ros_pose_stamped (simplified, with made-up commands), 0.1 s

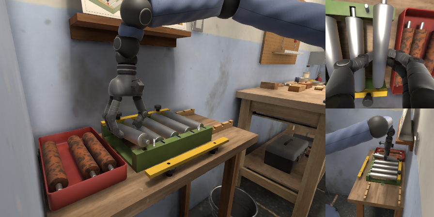R 761 103 77, -6 12 -99, 35 93 9, 33, tips 0 -28 176, 15 28 178, -15 28 178. Base. Camera 391 475 298, 51 -82 -27, -84 -53 2
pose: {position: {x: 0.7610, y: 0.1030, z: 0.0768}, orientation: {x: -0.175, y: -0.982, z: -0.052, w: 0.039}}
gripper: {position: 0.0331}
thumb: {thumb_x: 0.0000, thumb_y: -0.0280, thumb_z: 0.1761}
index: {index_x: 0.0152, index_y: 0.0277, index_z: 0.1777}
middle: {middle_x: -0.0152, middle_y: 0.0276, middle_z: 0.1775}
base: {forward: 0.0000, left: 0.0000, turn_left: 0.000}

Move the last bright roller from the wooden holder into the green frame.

pose: {position: {x: 0.7672, y: 0.1005, z: 0.0786}, orientation: {x: -0.175, y: -0.982, z: -0.052, w: 0.039}}
gripper: {position: 0.0181}
thumb: {thumb_x: 0.0000, thumb_y: 0.0006, thumb_z: 0.1643}
index: {index_x: 0.0152, index_y: 0.0055, index_z: 0.1704}
middle: {middle_x: -0.0152, middle_y: 0.0055, middle_z: 0.1702}
